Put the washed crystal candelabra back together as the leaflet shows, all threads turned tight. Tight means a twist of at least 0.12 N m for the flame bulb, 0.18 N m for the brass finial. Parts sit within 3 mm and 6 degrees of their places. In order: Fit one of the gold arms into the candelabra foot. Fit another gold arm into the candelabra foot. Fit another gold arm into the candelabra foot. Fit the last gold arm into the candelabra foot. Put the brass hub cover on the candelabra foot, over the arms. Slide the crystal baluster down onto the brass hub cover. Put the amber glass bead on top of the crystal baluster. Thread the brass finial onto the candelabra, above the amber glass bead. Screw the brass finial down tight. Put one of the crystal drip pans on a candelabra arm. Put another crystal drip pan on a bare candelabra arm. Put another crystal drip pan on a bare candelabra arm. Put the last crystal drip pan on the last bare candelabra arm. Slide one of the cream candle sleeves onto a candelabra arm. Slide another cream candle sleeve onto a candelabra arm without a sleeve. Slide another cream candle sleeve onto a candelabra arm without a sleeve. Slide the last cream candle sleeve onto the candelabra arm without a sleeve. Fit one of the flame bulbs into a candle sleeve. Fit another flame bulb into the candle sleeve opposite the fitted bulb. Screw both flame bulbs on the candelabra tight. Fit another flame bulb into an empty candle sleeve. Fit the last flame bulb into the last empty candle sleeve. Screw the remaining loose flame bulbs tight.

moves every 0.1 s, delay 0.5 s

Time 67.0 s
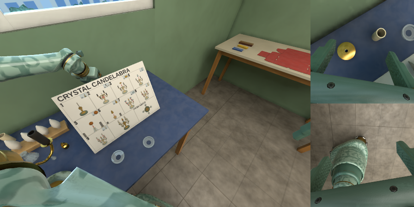C548 R611571281500600500584500446110e635521212 L415603388502585553600500495086e381534299 E521548

L500513500500503500500
L500506500
hold
hold
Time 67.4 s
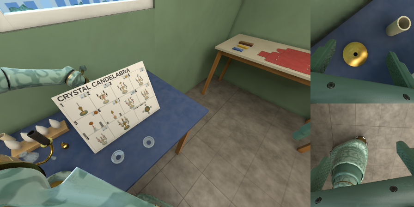C548 R611571281500600500584500446110e635521212 L409623389509585551599500483086e384539303 E521548

hold
L499507498
L499514497
L499518498
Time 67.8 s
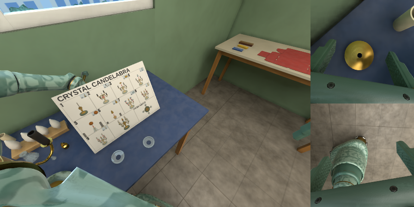C548 R611571281500600500584500446110e635521212 L408630390511585551598500478086e386541305 E521548

L499516499
L500510499
hold
hold
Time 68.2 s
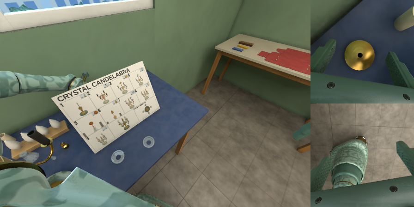C548 R611571281500600500584500446110e635521213 L408632389511585551598500478086e386542305 E521548

hold
L500500500500500500460
L500500500500500500460
L500499499500500500460
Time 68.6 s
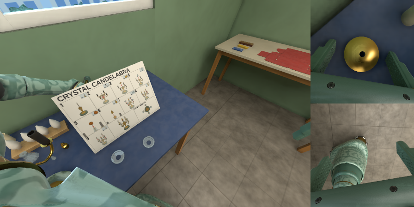C548 R611571281500600500584500446110e635521212 L407637389511585551598500478086e388544307 E521548

L500500499500500499490
L500500500500500500490
L500500500500500500490
hold
hold
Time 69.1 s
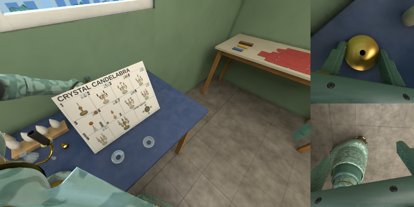C548 R611571281500600500584500446110e635521213 L407637389511585551598500478053e388544307 E521548

L500494500
L500483499
L500468499501504500500
L501454499500510500500
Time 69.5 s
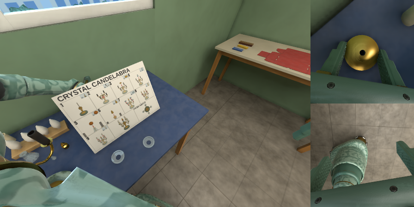C548 R611571281500600500584500446110e635521212 L407637389511585551598500478053e388544307 E521548

L501445499500514500500
L502442499500515500500
L502442498500515500500
L503441498500516500500
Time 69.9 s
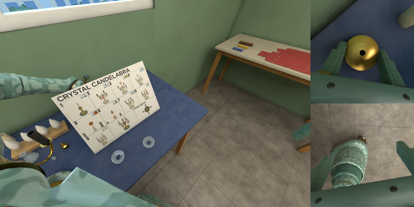C548 R611571281500600500584500446110e635521212 L407633389511585551598500478053e387543306 E521548

L505441497500517499500
L508442494500517499500
L514444489500518500500
L521448483500520500500
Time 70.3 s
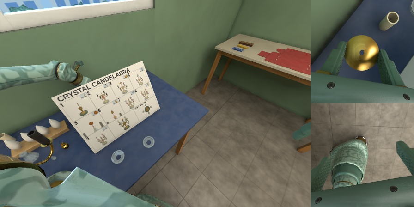C548 R611571281500600500584500446110e635521213 L408611389520585548592501460053e381538298 E521548

L529454477500520500500
L535462472500520500500
L540470468500519500500
L544479465499518500500
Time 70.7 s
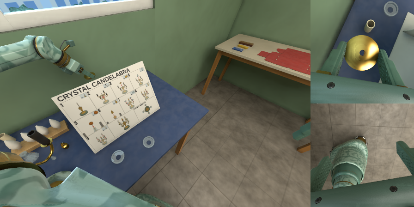C548 R611571281500600500584500446110e635521212 L410587387532585542580500440053e378535294 E521548

L546484464499517500500
L547488463499517500500
Re499500500 L547490462499516500500e503493504
L547491462499516500500e505492506
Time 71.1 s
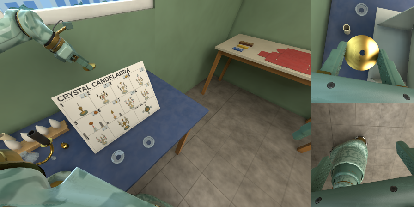C548 R611571281500600500584500446110e635521213 L423569377541585532560501420053e377533292 E521548

L547490463500516499500e507492509
L546492463499516499500e509492511
L546491463499516500500e511488514
L546490462500516500500e513486516
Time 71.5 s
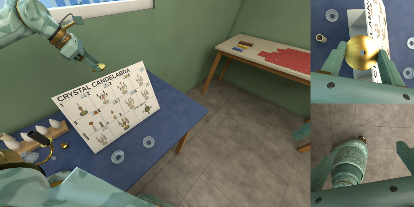C548 R611571281500600500584500446110e635521212 L442563363547586521540501408053e377532292 E521548

L546490462500516499500e515485517
L546490462499516499500
L546491462499516500500
L546491462499516500500
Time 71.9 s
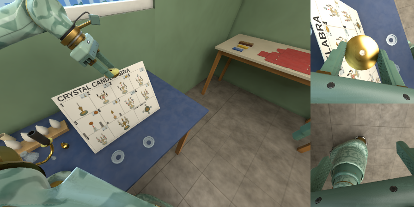C548 R611571281500600500584500446110e635521212 L461560348551585510518500402053e379528296 E521548

L546491462500515499500
L546490462500515499500
L545490462499516499500e541480522
L546491462499516499500e544479520
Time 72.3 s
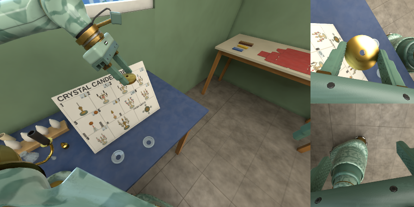C548 R611571281500600500584500446110e635521213 L481556333552586498496501400053e386522303 E521548

L545491462499515499500
L544490463500515499500
L540491467500514499500
L532493473499511499500
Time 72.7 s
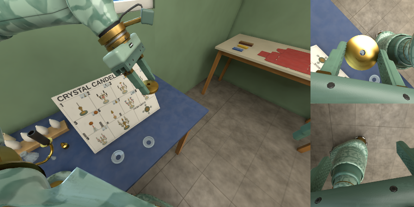C548 R611571281500600500584500446110e635521213 L499552318550586487474501403053e399515314 E521548

L520495482499507499500
hold
hold
hold
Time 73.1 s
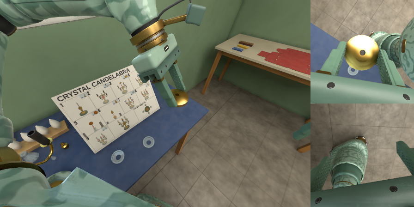C548 R611571281500600500584500446110e635521213 L518548303546586477454501411053e419507321 E521548

B500500503
B499502511
B497504524
B495505537
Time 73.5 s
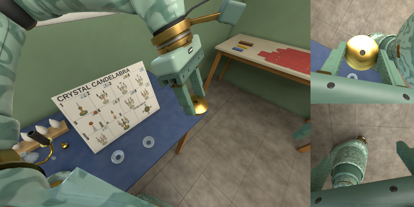C548 R611571281500600500584500446110e635521213 L525547297544585473447500415053e430505324 E521548

B494507548
B492508558
B491509567
B490510573
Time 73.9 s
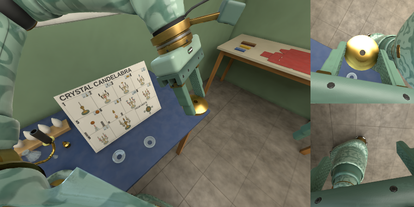C548 R610571281500600500584500446110e634521211 L525547297544585472447500415053e430505324 E521548

B490511576
L500500499 B489511580
B490511578
B490511576
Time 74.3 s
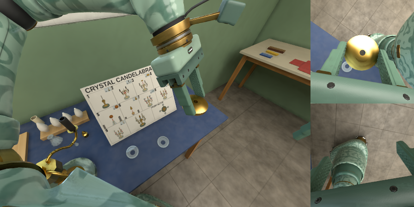C548 R611571281500600500584500446110e635521209 L525547297544585472447500415053e433505325 E521548

B491510570
B492509563
B493508554
B494506542
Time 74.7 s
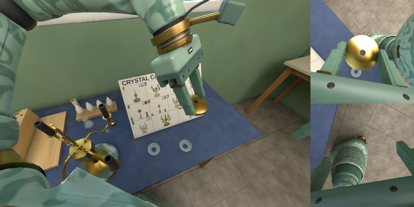C548 R611571281500600500584500446110e635521208 L525547297545585472447500415053e434505326 E521548

B496504531
B498502517
B499501509
B500502511
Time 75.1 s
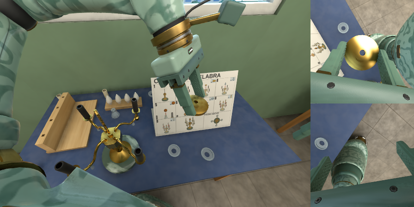C548 R611571281500600500584500446110e635521210 L525547297545585472447500415053e433505325 E521548

B500504521
B500506534
B500508546
L499499500 B499510557
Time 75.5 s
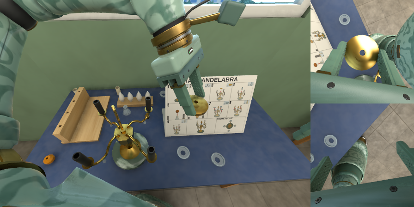C548 R611571281500600500584500446110e635521212 L525547297545585472447500415053e430505324 E521548

B499512566
B499513571
B499514576
B499514580
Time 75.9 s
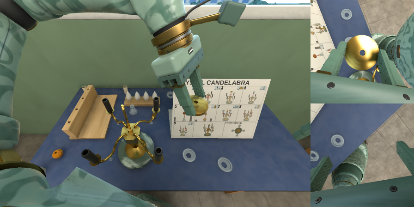C548 R611571281500600500584500446110e635521210 L525547297544585472447500415053e432505325 E521548

B499514581
B499514578
B499513574
B499512567
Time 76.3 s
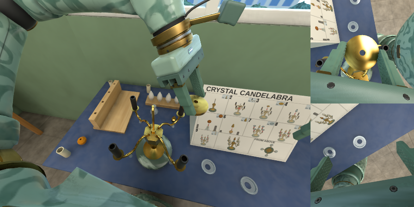C548 R611571281500600500584500446110e635521208 L525547297544585472447500415053e433505325 E521548

B500511559
B500509549
B500507538
B500505527
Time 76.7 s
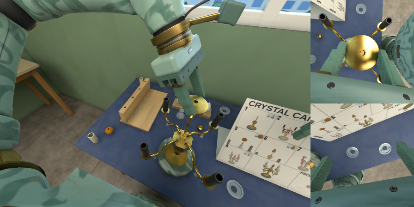C548 R611571281500600500584500446110e635521208 L525547297545585472447500415053e433505325 E521548

B500502513
hold
hold
hold
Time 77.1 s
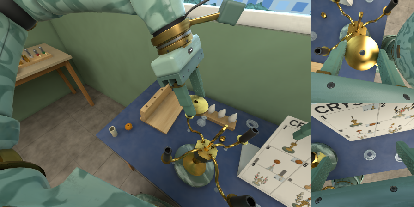C548 R611571281500600500584500446110e635521210 L525547297545585472447500415053e432505324 E521548

hold
hold
hold
R496492502500500500460 L507502496
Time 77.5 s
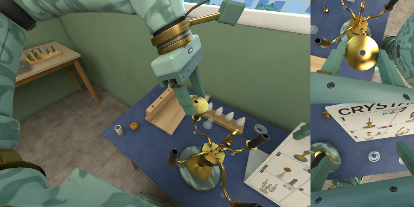C548 R611571281500600500584500446110e635521213 L525547297544585472447500415053e430505324 E521548

R490487507500500500460 L514505493
R478495517500500500467 L524508489500499500500
R468509524 L529510487
R462517529500499500500 L525509489500499500500
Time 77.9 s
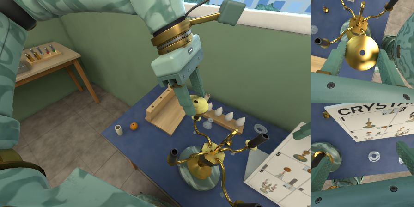C548 R611571281500600500584500446110e635521212 L525547297545585472447500415053e430505324 E521548

R460518530 L518506492
R459518531 L509502495500499499500
R460518531 L504501497
R463518533
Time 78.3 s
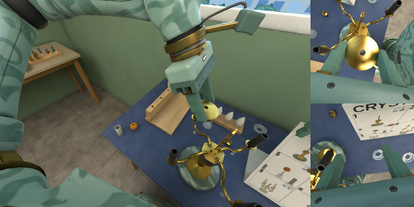C548 R604569286500600500584500446059e634519218 L532549294544585473447500415053e436505325 E521548

R466518536
R470519541501499500500
R476519543
R486521546
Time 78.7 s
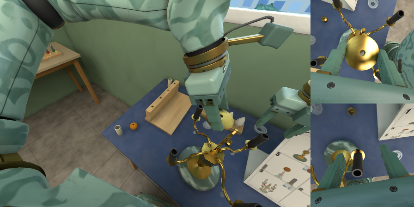C548 R588577299500600499584499446059e630518236 L539552291545585473448500415053e445504325 E521548

R495524545
R500532538501499501500
R501541529
R501547518
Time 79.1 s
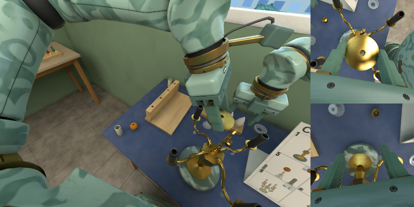C548 R574584314500600499585499447059e620521255 L539552291545585473448500414053e445504325 E521548

R501548511
R501539505
R501527502501499499500
R501514500
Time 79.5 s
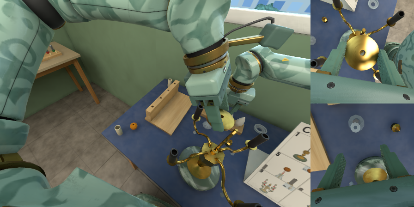C548 R572596331499600499585500448059e609527269 L539552291545585473448500414053e445504325 E521548

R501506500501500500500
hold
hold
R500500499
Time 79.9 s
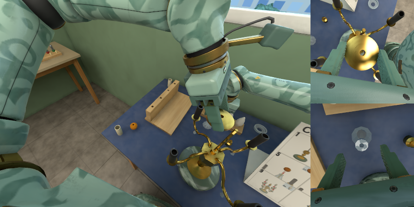C548 R572614335499600499585500448059e604539273 L539552291545585473448500415053e445504325 E521548

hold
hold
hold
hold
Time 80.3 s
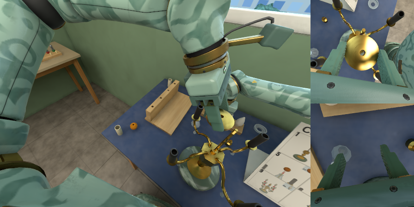C548 R572617336500600500586500448059e604541274 L539552291545585473448500415053e445504325 E521548

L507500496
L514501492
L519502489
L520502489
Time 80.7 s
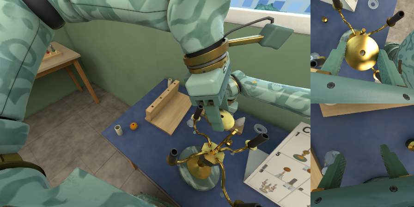C548 R572617335500600500586500448059e604541273 L539552291545585473448500415053e445504325 E521548

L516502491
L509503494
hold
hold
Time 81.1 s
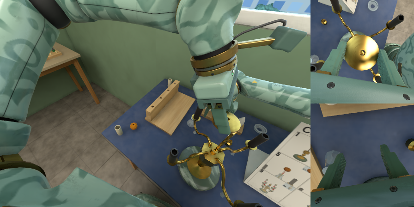C548 R572617335500600500586500448059e604541273 L543552289545585473448500415053e449504325 E521548

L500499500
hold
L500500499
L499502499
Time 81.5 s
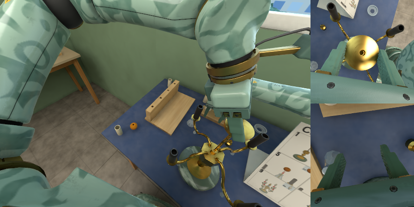C548 R572617335500600500586500448059e604541273 L549554286545585473448500415053e456504324 E521548

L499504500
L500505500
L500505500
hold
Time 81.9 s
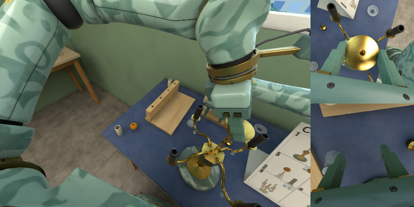C548 R572617335500600500586500448059e604541273 L549554286545585473448500415053e456504324 E521548

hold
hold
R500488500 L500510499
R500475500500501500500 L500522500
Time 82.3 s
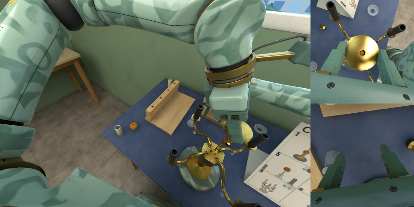C548 R572617335500600500586500448059e604541273 L549556286545585473448500415053e456505324 E521548

R500459500500502500500 L500531500
R499450499500503500500 L500541501e507515504
R500444500500504500500 L501542501
R500441500 L500537501
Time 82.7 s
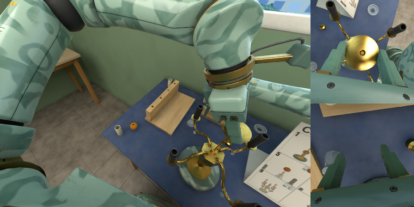C548 R572617335500600500586500448059e604541273 L549556286545585473448500415053e456505324 E521548

R500440500499503500500 L501534501
R499441501499503500500 L501531501
R499443505499504500500 L501523501
R498449510500504500500 L501515501
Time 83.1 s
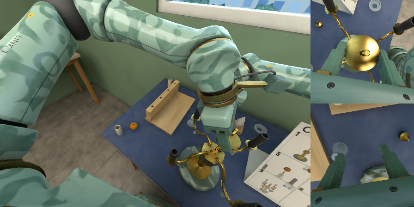C548 R572599335500600501584501445059e606532272 L549570286545585473448500415053e458510326 E521548

R495475522500505500500
R492505531500506500500 L501501501500499500519
R487533526500505500500
R484548515500504499500 L500500500500500500500
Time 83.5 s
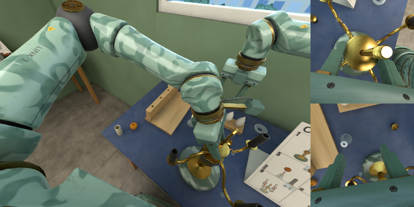C548 R572574336500600500581500442059e605518271 L549584286545585473448500415053e460517328 E521548

R481554502500504499500
R479553494501503500500 L499497499
R478553489501503500500 L499489500
R477553486501503500500 L498480501500499501496
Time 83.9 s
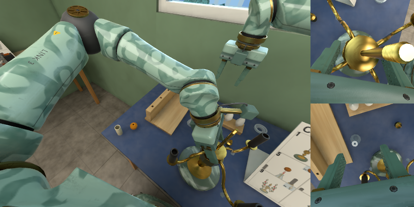C548 R569567345499600500577500436059e595512275 L549586286545585473448500414072e461519328 E521548

R478552485500503500500 L491477505500496504500
R480548486500503500500 L482482510500493507500
R486539491e497527500 L471499518500491508500
R493528495501501500500 L462517524500490509500
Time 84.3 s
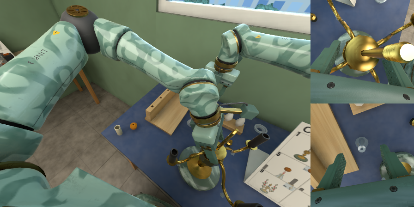C548 R561589346500600500573500432059e591524280 L549586286545585473448500415072e461519328 E521548

R498516499501501500500 L458527527500490510500
R499508499 L458528527500490510500
L458527527500490510500
L458527526501489509500e473501500
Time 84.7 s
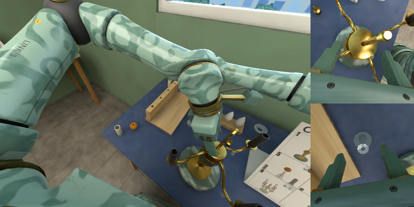C548 R552610340500600499570499429059e591536281 L544578290541588476454497411068e457513327 E521548

L457528527502489509500
R500499500 L458527527502489509500
L458527527502489509500
L458527528502489509500
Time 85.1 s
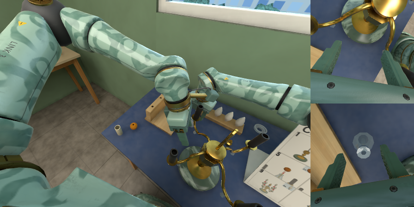C548 R551617340500600500569500428059e591542281 L526589301532593481469491405068e444514328 E521548

L458527528502489509500
L457526527503489509500e476517497
L457527528503489508500e470524495
L458527528503489508500e471527494
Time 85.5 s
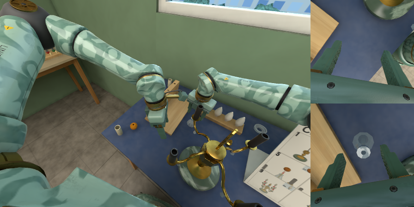C548 R552617340500600500569500428059e591543281 L509601312523596487485490402068e433516328 E521548

L459527527504488508500e478522494
L462529523504489508500e483522495
L474525518504491506500e488520496
L487520509503494504500
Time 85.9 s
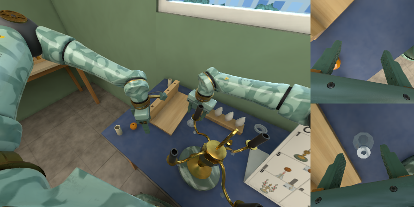C548 R551616339500600500569500428059e591542281 L491611323513599492502492400068e422520327 E521548

L495514503502496502500
L499507501
hold
hold
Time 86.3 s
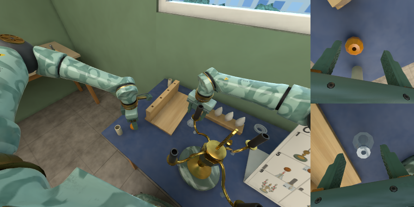C548 R552617340500600500569500428059e591543281 L474624333503600497519497402068e412531324 E521548

hold
hold
R498506497 L500499500500500501500
R497513495
